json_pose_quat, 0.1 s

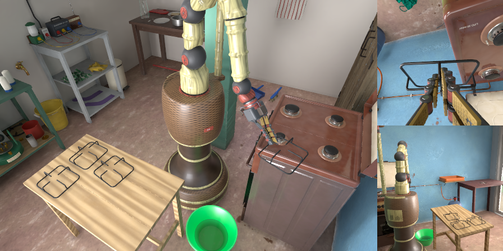R 538 129 907, 66 20 -73, -30 95 -1, 5. Base. Camera 1055 -500 1658, -69 30 -66, 44 90 -4
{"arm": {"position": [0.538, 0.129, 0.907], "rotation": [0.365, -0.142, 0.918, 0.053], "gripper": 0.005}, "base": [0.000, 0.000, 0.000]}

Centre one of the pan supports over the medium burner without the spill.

{"arm": {"position": [0.555, 0.185, 0.911], "rotation": [0.368, -0.182, 0.909, 0.069], "gripper": 0.000}}
